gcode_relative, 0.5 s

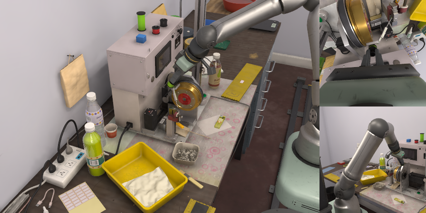R 582 1 230, 51 1 -86, 14 99 10, 14. Camera 156 1010 923, 35 -72 -60, -90 -43 -2

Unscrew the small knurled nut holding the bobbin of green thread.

G91 G1 X0.0 Y-0.1 Z0.0 A-0.1 B-0.1 C0.0 S28.9
